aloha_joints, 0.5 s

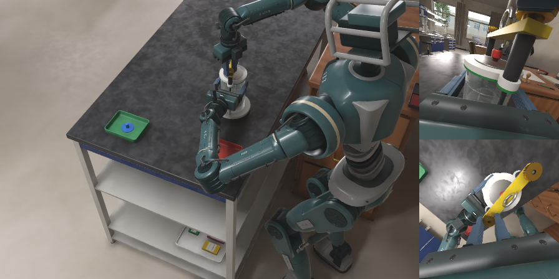R joints 118 -10 -109 63 -55 84 72, 460 105 255, 0 -1 -100, -12 -99 1, 24. L joints 48 51 -73 100 -1 25 -120, 490 54 148, 34 -94 1, -94 -34 0, 89. Torso joints 395. Base. Camera -422 1081 1415, 47 -46 -76, -72 -69 -3
[0.844, 0.882, -1.276, 1.744, -0.010, 0.438, -2.087, 0.81, 2.057, -0.168, -1.908, 1.094, -0.954, 1.466, 1.264, 0.22, 0.395, 0.000, 0.000, 0.000]

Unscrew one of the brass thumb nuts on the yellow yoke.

[0.849, 0.884, -1.283, 1.744, -0.014, 0.437, -2.082, 0.73, 1.976, -0.140, -1.782, 1.103, -1.096, 1.535, 0.127, 0.15, 0.396, 0.000, 0.000, 0.000]
